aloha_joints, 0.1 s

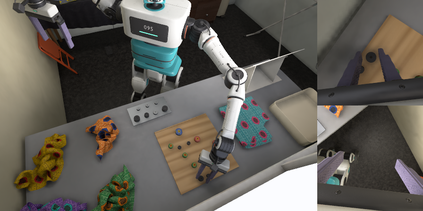R joints -12 131 32 96 -48 98 -155, 385 -356 424, 0 0 -100, 0 -100 0, 128. L joints 79 50 -102 49 -78 47 -8, 646 487 47, 40 -3 -91, -7 -100 0, 40. Torso joints 380. Base. Camera 858 283 954, -50 -14 -85, -34 94 5
[1.387, 0.874, -1.782, 0.855, -1.364, 0.816, -0.138, 0.32, -0.216, 2.285, 0.559, 1.674, -0.844, 1.714, -2.699, 1.00, 0.380, 0.000, 0.000, 0.000]

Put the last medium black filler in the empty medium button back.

[1.348, 0.852, -1.773, 0.819, -1.352, 0.790, -0.158, 0.32, -0.215, 2.284, 0.558, 1.675, -0.844, 1.714, -2.699, 1.00, 0.380, 0.000, 0.000, 0.000]
